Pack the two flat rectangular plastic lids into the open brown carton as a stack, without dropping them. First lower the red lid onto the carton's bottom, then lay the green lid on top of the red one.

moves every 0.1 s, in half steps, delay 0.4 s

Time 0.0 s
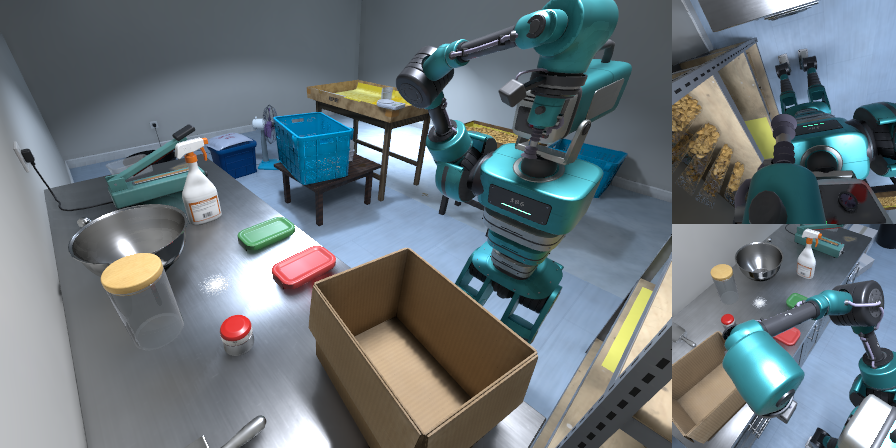C533 R580548374500600500436500577040e546527431

hold
R486510504500504500500
R465528512500512500500
R440546519502522500500
R421562526502530500500
R411570529500534500500e446532557
R409572531500536500500
R409572533500536500500
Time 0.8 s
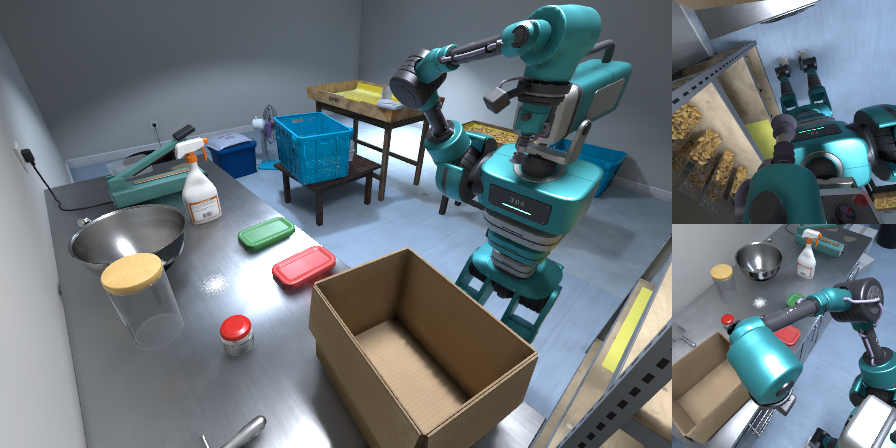C533 R575552376500600500441500581040e543529433

R409574533500536500500
R409574533502536500500e464542555
R409574533502536500500e472540552
R412574535500536502500e476540551
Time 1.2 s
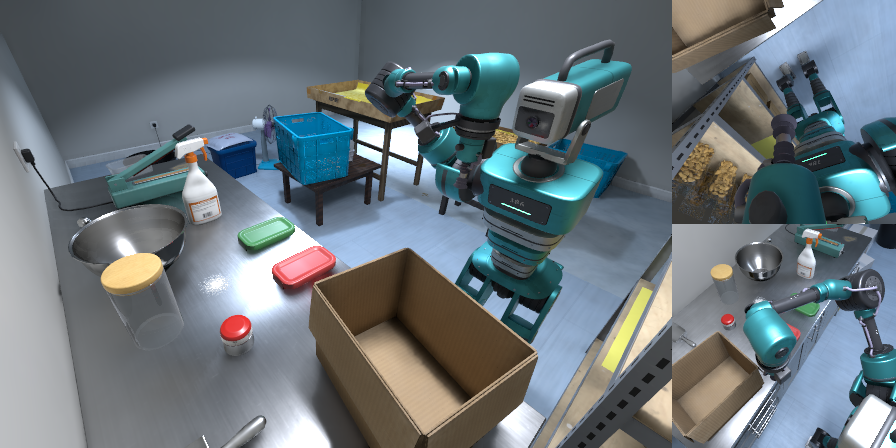C533 R555568382500600501464500593040e531536444

R412576535500536502500
R412574535500536500500
R412576535500536500500
R414576537500536500500
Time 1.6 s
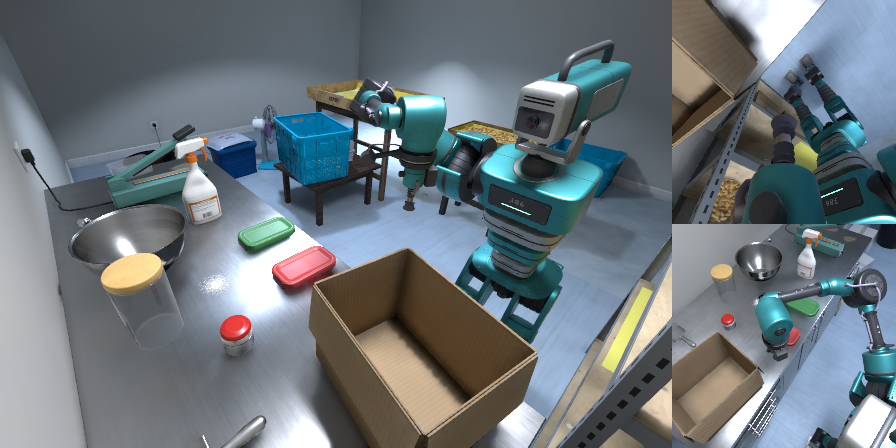C533 R535584390501600501491499600040e523546456

R414576537500536500500
R414576537500536502500e493534525
R414574537500536502500e494530519
R416572536500536502500e494530515
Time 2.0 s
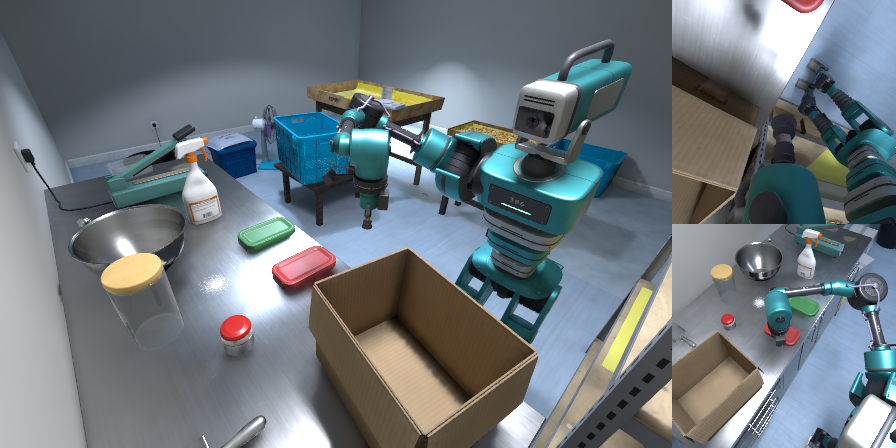C533 R516601398501600501519499598040e518556466

R420572536498536502500e493534509
R431562533498530502500
R449546526500522502500e495536505
R469528514500514502500
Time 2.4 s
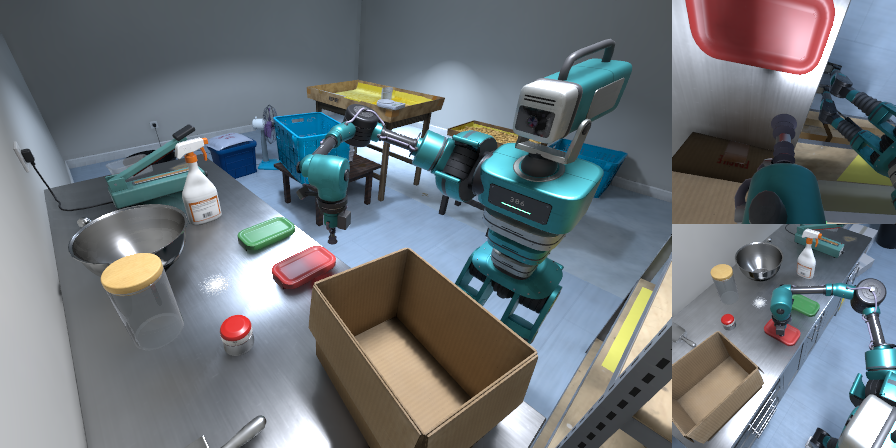C533 R496618406502600501545499589040e516565472

R489512505500506502500
R498502500
hold
R500500500500500500460
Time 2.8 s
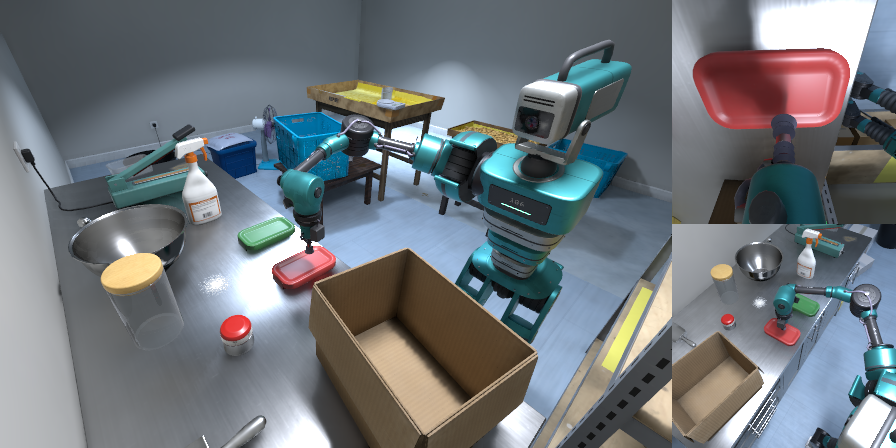C533 R483630412501600500563499578040e515572473

R502508500
R502520498
R500528498
R500532500
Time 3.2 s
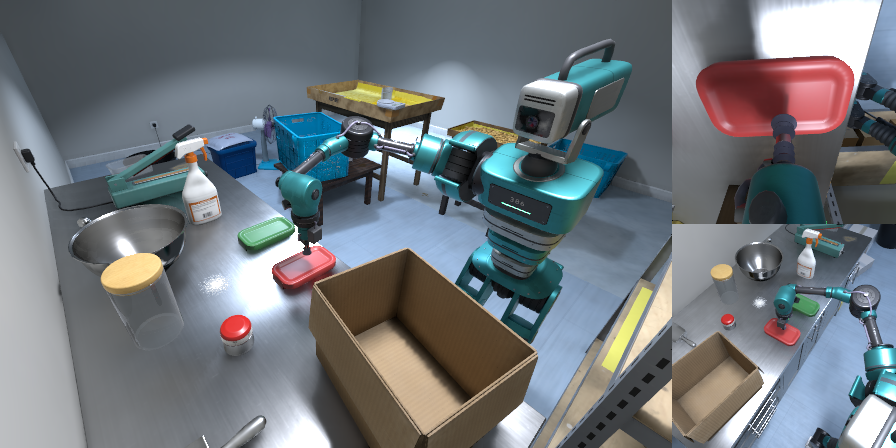C533 R482631413500600500564500577040e515573473

R500530500
R500522500
R500516500
R500510500
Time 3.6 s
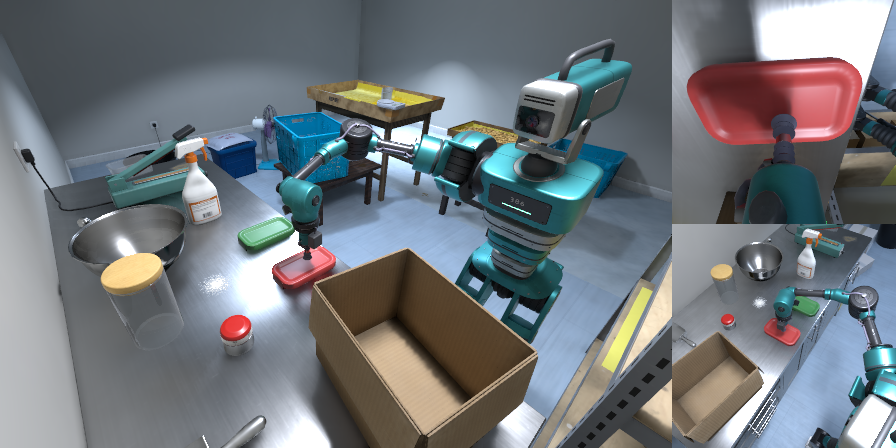C533 R482636412500600500564500577000e514575473

R500506500
hold
hold
R500482500
